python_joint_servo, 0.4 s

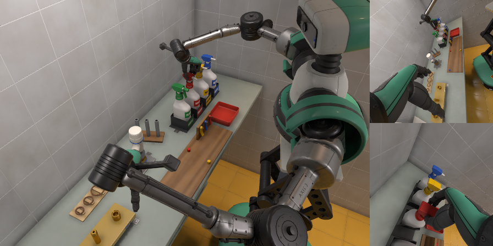R joints 92 48 -103 79 72 -108 143, 495 -379 1055, -1 1 -100, -40 -92 0, 23, tips 15 27 124, 24 64 126, 7 65 125, -11 43 56, -22 41 51. L joints 71 71 -40 77 111 -102 -58, 438 422 1259, 0 1 -100, -35 94 0, 96, tips 15 12 123, 21 -106 124, 4 -106 125, -13 -107 122, -28 -104 102. Torso joints 391. Base. Camera 220 784 1823, 19 -72 -67, -97 -24 -2
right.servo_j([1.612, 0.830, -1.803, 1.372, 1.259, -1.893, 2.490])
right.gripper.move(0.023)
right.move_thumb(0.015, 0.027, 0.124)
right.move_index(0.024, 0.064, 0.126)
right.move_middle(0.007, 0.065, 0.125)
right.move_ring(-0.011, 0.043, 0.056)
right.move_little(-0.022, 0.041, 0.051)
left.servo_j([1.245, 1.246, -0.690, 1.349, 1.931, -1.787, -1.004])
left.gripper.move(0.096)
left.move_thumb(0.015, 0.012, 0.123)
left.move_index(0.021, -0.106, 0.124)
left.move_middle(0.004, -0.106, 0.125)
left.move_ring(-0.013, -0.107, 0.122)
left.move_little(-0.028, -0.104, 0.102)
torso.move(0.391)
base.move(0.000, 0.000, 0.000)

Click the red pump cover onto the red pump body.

right.servo_j([1.590, 0.823, -1.806, 1.357, 1.252, -1.872, 2.492])
right.gripper.move(0.006)
right.move_thumb(0.021, 0.065, 0.107)
right.move_index(0.021, 0.043, 0.118)
right.move_middle(0.006, 0.048, 0.118)
right.move_ring(-0.010, 0.042, 0.056)
left.servo_j([1.249, 1.240, -0.692, 1.345, 1.926, -1.788, -1.002])
